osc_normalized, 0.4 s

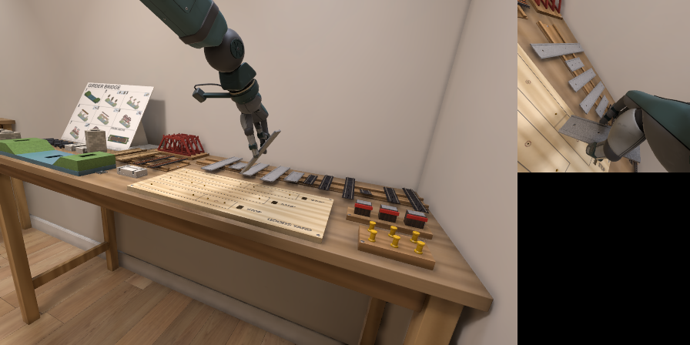R 258 -748 119, -22 -18 -96, 57 -82 2, 26, tips 15 16 125, 15 69 126, 6 45 65. Base. Camera -228 -426 226, 80 -53 -27, -53 -84 8

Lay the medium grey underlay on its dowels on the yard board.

[0.017, -0.038, -0.057, 0.000, 0.000, 0.000, 0.79, 0.000, 0.000, 0.000, 0.000, 0.000, 0.000, 0.000, 0.000, 0.000, 0.000, 0.000, 0.000]
